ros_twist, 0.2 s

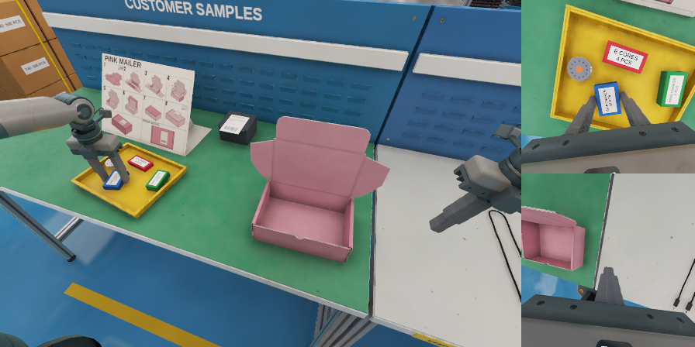R 509 -276 161, 1 26 -97, -5 -97 -26, 0. L 563 623 21, 0 0 -100, 18 -98 0, 59. Base. Head 14 45. Camera 134 21 611, 68 17 -71, 24 -97 0

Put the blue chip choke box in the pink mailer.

right_twist: {linear: {x: 0.000, y: 0.000, z: 0.000}, angular: {x: 0.00, y: 0.00, z: 0.00}}
right_gripper: {position: 0.000}
left_twist: {linear: {x: 0.001, y: 0.000, z: -0.002}, angular: {x: 0.00, y: 0.00, z: 0.00}}
left_gripper: {position: 0.056}
cmd_vel: {linear: {x: 0.000, y: 0.000}, angular: {z: 0.00}}
head: {pan: 0.00, tilt: 0.00}
